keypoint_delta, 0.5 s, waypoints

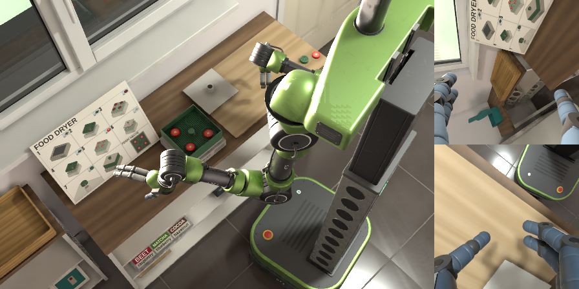R 125 1630 1203, 9 99 -5, -13 -4 -99, 43, tips 0 -31 145, 12 30 146, -12 30 146. L -332 1443 664, -82 54 20, 49 83 -25, 126, tips 0 75 145, 12 -74 147, -12 -74 147. Camera 1763, -4 87 49, 100 5 0

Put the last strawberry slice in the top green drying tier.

R665547638486499513478502505t500500500i500500500m500500500 L500500500
